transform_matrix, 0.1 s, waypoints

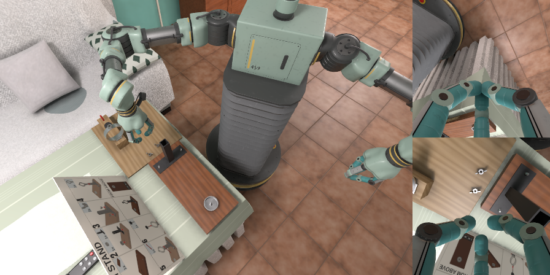R 467 -370 966, -1 1 -100, 45 89 1, 19, tips 0 -17 147, 15 9 147, -16 9 146. L 380 359 980, 2 -20 -98, 48 86 -17, 0, tips 0 8 146, 6 -3 147, -7 -3 147. Base. Camera 771 2 1656, -47 -18 -87, -34 94 -1
right matrix: -0.894 0.447 -0.012 0.467 0.447 0.894 0.012 -0.370 0.016 0.005 -1.000 0.966; gripper: 0.019; thumb: 0.000 -0.017 0.147; index: 0.015 0.009 0.147; middle: -0.016 0.009 0.146
left matrix: -0.876 0.482 0.020 0.380 0.468 0.860 -0.203 0.359 -0.115 -0.169 -0.979 0.980; gripper: 0.000; thumb: 0.000 0.008 0.146; index: 0.006 -0.003 0.147; middle: -0.007 -0.003 0.147
base: 0.000 0.000 0.000

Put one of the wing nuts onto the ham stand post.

right matrix: -1.000 0.023 -0.004 0.468 0.023 1.000 0.005 -0.402 0.004 0.005 -1.000 0.868; gripper: 0.017; thumb: 0.000 -0.016 0.147; index: 0.014 0.008 0.147; middle: -0.014 0.009 0.147
left matrix: -0.876 0.482 0.020 0.380 0.468 0.860 -0.204 0.359 -0.115 -0.169 -0.979 0.980; thumb: 0.000 0.004 0.145; index: 0.002 0.000 0.144; middle: -0.002 0.001 0.144
base: 0.000 0.000 0.001
